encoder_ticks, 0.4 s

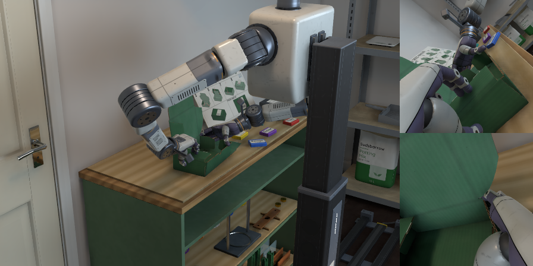R joints -14 29 -21 98 85 -27 5, 400 -101 59, -2 89 -46, 99 -4 -11, 96, tips 19 -34 109, 19 131 107, 4 125 112, -12 127 107, -28 118 91. L joints 57 51 -114 100 15 22 16, 375 84 77, 21 -48 -85, 6 88 -48, 50, tips 15 -19 124, 24 -82 126, 7 -85 127, -10 -40 66, -21 -39 59. Torso joints 888. Base. Camera -678 1542 903, 53 -76 -38, -82 -57 0
1890,2383,1814,3162,3020,1739,2103,96,19,-34,109,19,131,107,4,125,112,-12,127,107,-28,118,91,2696,2631,750,3183,2221,2296,2232,50,15,-19,124,24,-82,126,7,-85,127,-10,-40,66,-21,-39,59,888,0,0,2048

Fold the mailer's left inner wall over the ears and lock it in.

1888,2378,1812,3159,3025,1742,2081,96,15,-28,113,21,125,111,4,124,112,-12,127,107,-29,119,91,2555,2656,913,3282,2180,2041,2080,42,15,-18,124,24,-75,125,6,-75,125,-10,-40,66,-21,-39,60,888,0,0,2048
